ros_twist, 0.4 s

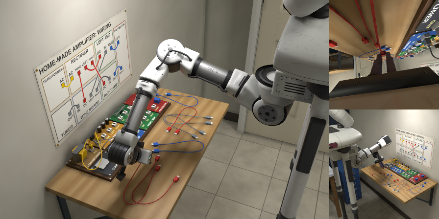R 638 131 69, 5 -75 -66, 100 6 1, 13. Base. Camera 150 935 959, 36 -72 -59, -90 -43 -3

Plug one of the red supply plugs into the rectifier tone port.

twist: {linear: {x: 0.087, y: -0.034, z: 0.143}, angular: {x: 0.80, y: 0.03, z: -0.04}}
gripper: {position: 0.000}
cmd_vel: {linear: {x: 0.000, y: 0.000}, angular: {z: 0.000}}
